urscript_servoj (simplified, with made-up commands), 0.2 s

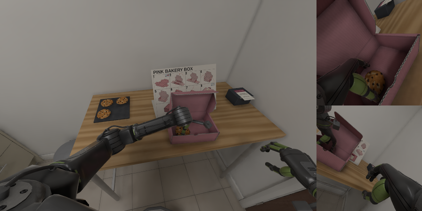R joints -18 30 27 135 53 -55 -11, 413 -315 986, 52 13 -85, 82 22 53, 35, tips 15 22 124, 24 72 125, 7 71 125, -10 40 67, -21 39 60. L joints 49 13 -59 94 18 -88 56, 528 3 896, 0 0 -100, -100 6 0, 94, tips 15 5 125, 24 -101 126, 6 -106 126, -10 -41 65, -21 -39 58. Torso joints 453. Base. Head 17 42. Camera 103 23 1429, 71 22 -67, 29 -96 0
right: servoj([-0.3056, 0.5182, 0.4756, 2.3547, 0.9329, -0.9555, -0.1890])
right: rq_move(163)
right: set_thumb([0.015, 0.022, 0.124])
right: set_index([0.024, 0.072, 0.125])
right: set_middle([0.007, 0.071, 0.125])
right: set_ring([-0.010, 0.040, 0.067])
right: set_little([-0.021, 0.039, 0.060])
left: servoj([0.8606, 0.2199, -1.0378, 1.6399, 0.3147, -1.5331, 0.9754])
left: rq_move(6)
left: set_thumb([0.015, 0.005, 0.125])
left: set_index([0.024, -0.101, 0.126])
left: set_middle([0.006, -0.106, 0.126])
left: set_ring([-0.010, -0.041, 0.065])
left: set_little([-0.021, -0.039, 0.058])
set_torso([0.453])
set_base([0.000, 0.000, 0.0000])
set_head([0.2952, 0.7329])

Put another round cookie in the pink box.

right: servoj([-0.3069, 0.5179, 0.4766, 2.3554, 0.9336, -0.9551, -0.1895])
right: set_ring([-0.010, 0.041, 0.067])
right: set_little([-0.021, 0.039, 0.059])
left: servoj([0.8949, 0.2111, -1.0265, 1.6906, 0.3155, -1.6075, 0.9744])
left: rq_move(8)
left: set_thumb([0.015, 0.004, 0.125])
left: set_middle([0.006, -0.104, 0.126])
left: set_ring([-0.010, -0.041, 0.066])
left: set_little([-0.021, -0.039, 0.059])
set_base([0.000, 0.000, 0.0001])
